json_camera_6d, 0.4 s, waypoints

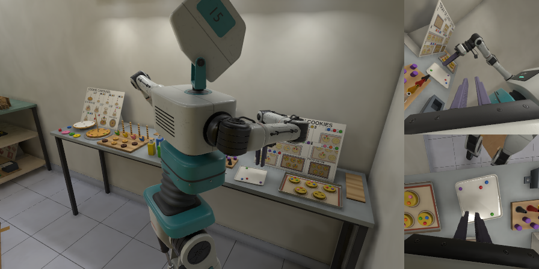R 305 152 1282, 0 93 37, -75 -25 62, 18. L 17 1 1296, 79 24 -56, -27 -68 -68, 21. Base. Camera 688, 1 -93 -38
{"right": {"position": [0.305, 0.152, 1.282], "rotation": [-0.665, 0.273, -0.695, -0.746, -0.249, 0.617], "gripper": 0.018}, "left": {"position": [0.017, 0.001, 1.296], "rotation": [0.546, -0.690, 0.475, -0.272, -0.683, -0.678], "gripper": 0.021}, "base": [0.000, 0.000, 0.000]}

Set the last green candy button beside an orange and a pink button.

{"right": {"position": [0.253, 0.151, 1.331], "rotation": [-0.492, 0.322, -0.808, -0.870, -0.185, 0.456], "gripper": 0.018}, "left": {"position": [0.017, 0.001, 1.296], "rotation": [0.548, -0.693, 0.468, -0.275, -0.678, -0.682], "gripper": 0.021}, "base": [0.000, 0.000, 0.000]}
